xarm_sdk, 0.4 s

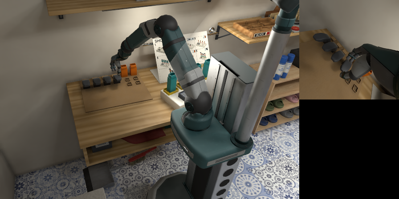R 266 -602 957, 6 2 -100, 21 -98 -1, 48, tips 15 15 125, 24 78 125, 6 78 125. Base. Camera 547 667 1751, -29 -73 -62, -93 36 1
arm.set_servo_cartesian([266.0, -601.7, 957.3, -179.7, -3.9, 12.0])
arm.set_gripper_position(422)
arm.move_thumb(15.0, 15.4, 124.5)
arm.move_index(23.8, 78.3, 125.1)
arm.move_middle(6.3, 78.0, 125.2)
base.move(0.0, 0.0, 0.0)

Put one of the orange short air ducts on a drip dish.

arm.set_servo_cartesian([212.8, -657.1, 943.3, -179.8, -3.6, 6.8])
arm.set_gripper_position(426)
arm.move_thumb(15.2, 15.1, 124.6)
arm.move_index(23.7, 79.0, 125.3)
arm.move_middle(6.2, 78.2, 125.2)
